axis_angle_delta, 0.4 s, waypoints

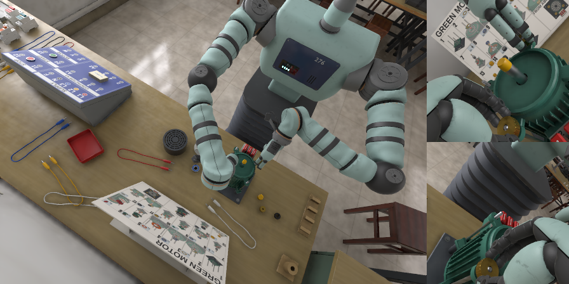R 466 -46 975, -1 0 -100, -96 26 0, 19, tips 14 23 104, 20 55 105, 5 55 105. L 370 50 975, 0 0 -100, -100 0 0, 19, tips 13 -23 105, 20 -54 105, 4 -54 105. Base. Camera 748 -48 1659, -45 -11 -89, -51 85 15

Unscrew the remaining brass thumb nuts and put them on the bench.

right position: 0.0 0.1 -0.1; rotation: -0.01 -0.01 -1.00 41.8; gripper: 2.3; thumb: 0.0 -0.2 0.0; index: 0.0 0.2 0.0; middle: 0.0 0.2 0.0
left position: 0.1 0.1 -0.1; rotation: 0.00 0.02 -1.00 41.9; gripper: 2.5; thumb: 0.0 0.3 0.0; index: 0.0 -0.4 0.0; middle: 0.0 -0.3 0.0
base: 0.0 0.0 0.0
